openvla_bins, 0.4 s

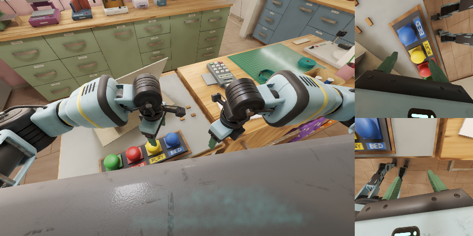R 152 77 480, -1 59 81, 82 -47 34, 70. L -72 56 508, 2 58 81, -28 78 -55, 81. Base. Head -9 54. Camera 599, 0 -59 -81

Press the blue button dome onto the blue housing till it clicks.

128 128 128 128 128 128 162 74 124 84 130 127 129 189 128 128 128 128 128
